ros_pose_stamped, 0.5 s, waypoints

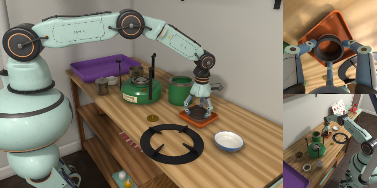R 616 -271 39, 0 0 -100, -86 -51 0, 75, tips 0 -47 147, 38 22 146, -40 22 147. Base. Camera -111 -911 593, 48 75 -44, 84 -55 -1
pose: {position: {x: 0.6164, y: -0.2715, z: 0.0386}, orientation: {x: 0.868, y: -0.496, z: 0.002, w: 0.001}}
gripper: {position: 0.0747}
thumb: {thumb_x: 0.0000, thumb_y: -0.0469, thumb_z: 0.1465}
index: {index_x: 0.0377, index_y: 0.0220, index_z: 0.1464}
middle: {middle_x: -0.0396, middle_y: 0.0224, middle_z: 0.1465}
base: {forward: 0.0000, left: 0.0000, turn_left: 0.000}

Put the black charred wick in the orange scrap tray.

pose: {position: {x: 0.6162, y: -0.2715, z: 0.0366}, orientation: {x: 0.868, y: -0.496, z: 0.002, w: 0.000}}
gripper: {position: 0.0959}
thumb: {thumb_x: 0.0000, thumb_y: -0.0565, thumb_z: 0.1465}
index: {index_x: 0.0480, index_y: 0.0278, index_z: 0.1460}
middle: {middle_x: -0.0486, middle_y: 0.0271, middle_z: 0.1466}
base: {forward: -0.0001, left: 0.0000, turn_left: 0.000}
